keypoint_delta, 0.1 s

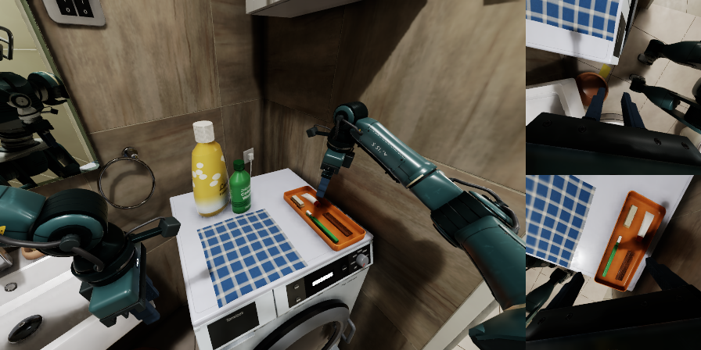R 190 334 531, -9 99 14, 46 -9 88, 110. L -194 375 196, 12 99 7, 43 1 -90, 30. Base. Camera 1372, 0 51 86, 100 0 0

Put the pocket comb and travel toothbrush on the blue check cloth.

R519538505477495512528507478 L500500500 B500500500
